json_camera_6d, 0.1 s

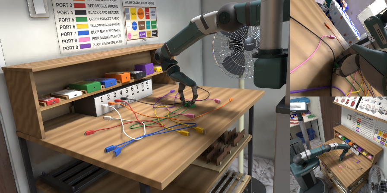R 186 26 1124, 3 99 13, 80 5 -60, 16, tips 14 32 124, 24 63 125, 7 62 125. Base. Camera 1117, -8 -96 -25
{"arm": {"position": [0.186, 0.026, 1.124], "rotation": [0.602, -0.119, 0.790, 0.798, 0.053, -0.600], "gripper": 0.016, "thumb": [0.014, 0.032, 0.124], "index": [0.024, 0.063, 0.125], "middle": [0.007, 0.062, 0.125]}, "base": [0.000, 0.000, 0.000]}

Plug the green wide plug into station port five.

{"arm": {"position": [0.186, 0.026, 1.125], "rotation": [0.603, -0.119, 0.789, 0.797, 0.053, -0.601], "gripper": 0.015, "thumb": [0.015, 0.034, 0.125], "index": [0.024, 0.061, 0.125], "middle": [0.007, 0.060, 0.125]}, "base": [0.000, 0.000, 0.000]}
